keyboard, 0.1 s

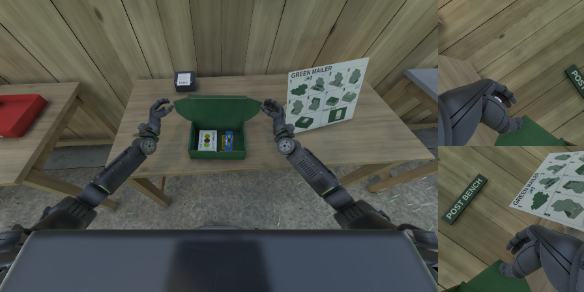R 194 457 491, -77 -17 62, 63 0 78, 26, tips 12 21 105, 18 58 106, 3 59 106, -11 60 102, -23 62 92. L -211 459 494, 78 -18 60, 61 0 -79, 27, tips 13 -19 104, 20 -58 105, 5 -59 105, -9 -34 55, -18 -33 50. Base. Head 0 58. Camera 1474, 0 85 53, 100 0 0

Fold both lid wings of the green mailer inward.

R> a10 x9 thumb 0 1 0 index 0 -2 0 middle 0 -2 0 ring 0 -1 0 little 0 -2 0 L> d9 s1 x6 index 0 3 0 middle 0 2 0
